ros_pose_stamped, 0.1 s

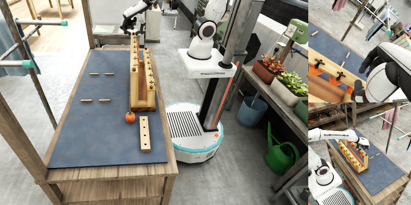R 507 -6 1077, 0 -1 -100, 100 -8 0, 9, tips 24 45 155, 25 89 156, 9 61 105, -14 57 94, -30 56 85. Base. Camera 564 1107 1484, -15 -75 -64, -99 14 6
pose: {position: {x: 0.5071, y: -0.0056, z: 1.0774}, orientation: {x: 0.733, y: 0.680, z: -0.002, w: 0.003}}
gripper: {position: 0.0089}
thumb: {thumb_x: 0.0244, thumb_y: 0.0449, thumb_z: 0.1551}
index: {index_x: 0.0252, index_y: 0.0889, index_z: 0.1565}
middle: {middle_x: 0.0093, middle_y: 0.0613, middle_z: 0.1050}
ring: {ring_x: -0.0144, ring_y: 0.0568, ring_z: 0.0936}
little: {little_x: -0.0301, little_y: 0.0556, little_z: 0.0846}
base: {forward: 0.0000, left: 0.0000, turn_left: 0.000}

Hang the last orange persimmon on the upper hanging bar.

pose: {position: {x: 0.5165, y: 0.0274, z: 1.0770}, orientation: {x: 0.678, y: 0.735, z: -0.001, w: -0.002}}
thumb: {thumb_x: 0.0245, thumb_y: 0.0446, thumb_z: 0.1546}
index: {index_x: 0.0251, index_y: 0.0888, index_z: 0.1564}
middle: {middle_x: 0.0093, middle_y: 0.0614, middle_z: 0.1045}
ring: {ring_x: -0.0141, ring_y: 0.0569, ring_z: 0.0932}
little: {little_x: -0.0297, little_y: 0.0557, little_z: 0.0849}
base: {forward: -0.0001, left: -0.0001, turn_left: 0.000}
